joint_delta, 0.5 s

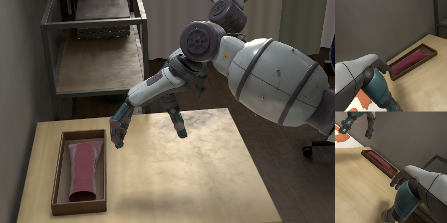R joints 102 25 -116 109 27 -55 92, 662 84 117, 13 6 -99, 92 37 14, 79, tips 22 8 153, 30 108 154, 6 108 155. L joints 43 49 -23 105 35 -79 36, 720 395 175, -1 1 -100, -98 -18 1, 119, tips 21 14 152, 30 -128 154, 6 -130 155. Torso joints 534. Camera 615 1312 757, 6 -87 -49, -100 -6 -2

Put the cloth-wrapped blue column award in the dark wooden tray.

done
